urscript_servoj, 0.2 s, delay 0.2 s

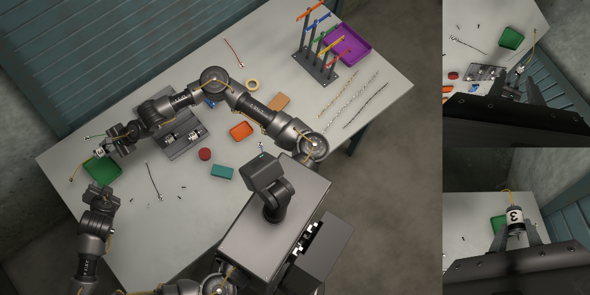R joints 95 8 -101 76 -39 -16 -103, 715 56 213, 58 46 -68, 82 -34 47, 35. L joints 99 48 -79 118 -67 -14 74, 590 193 307, 58 -39 -71, 81 21 55, 41. Torso joints 726. Base. Camera -69 370 1819, 25 -32 -92, -83 -56 -3
servoj([1.6651, 0.1405, -1.7628, 1.3207, -0.6892, -0.2708, -1.7953]) # right
rq_move(174) # right
servoj([1.7238, 0.8295, -1.3787, 2.0637, -1.1646, -0.2363, 1.2967]) # left
rq_move(160) # left
set_torso([0.726])
set_base([0.000, 0.000, 0.0000])

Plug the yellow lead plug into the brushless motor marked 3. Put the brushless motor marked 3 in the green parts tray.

servoj([1.5471, 0.0492, -1.6498, 1.2314, -0.7758, -0.5146, -1.3603]) # right
rq_move(255) # right
servoj([1.7317, 0.8702, -1.3555, 2.0827, -1.1570, -0.1795, 1.2820]) # left
set_base([0.000, 0.000, -0.0003])
